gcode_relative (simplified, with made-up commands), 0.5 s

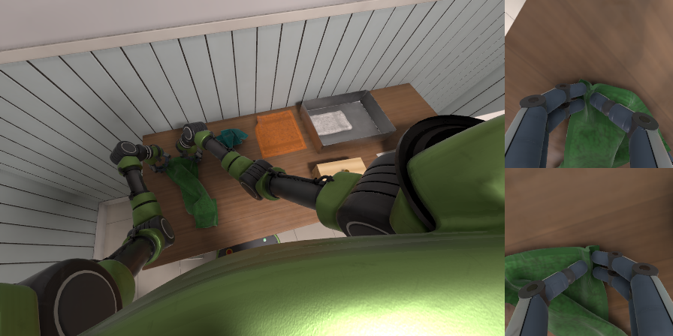R 602 131 17, 0 0 -100, -26 -97 0, 5, tips 0 -10 141, 12 12 144, -12 12 144. L 606 280 17, 0 0 -100, 59 -81 0, 4, tips 0 10 141, 12 -12 144, -12 -12 144. Base. Camera 93 -17 835, 41 -13 -90, -31 -95 0

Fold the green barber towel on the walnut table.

T1 G91 G1 X0.6 Y0.2 Z-0.5 A0.0 B0.0 C0.0 S32.9
T1 M100 (thumb) 0.0 -10.9 2.5
T1 M100 (index) 0.0 8.3 1.7
T1 M100 (middle) 0.0 9.2 1.7
T2 G91 G1 X-0.3 Y0.1 Z0.0 A0.0 B0.0 C0.0 S33.5
T2 M100 (thumb) 0.0 11.9 3.7
T2 M100 (index) 0.0 -8.7 2.5
T2 M100 (middle) 0.0 -8.6 2.6
